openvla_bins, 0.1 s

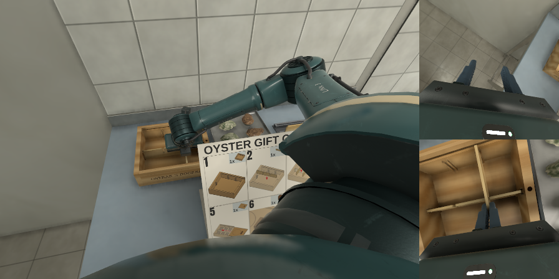R -89 32 698, -10 29 95, 98 -14 14, 4. L -466 182 345, -31 22 93, 84 -39 37, 56. Base. Head -42 46. Camera 579, 0 -70 -72

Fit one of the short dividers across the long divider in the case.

128 131 131 128 128 128 0 128 128 128 128 128 128 130 128 128 128 128 128
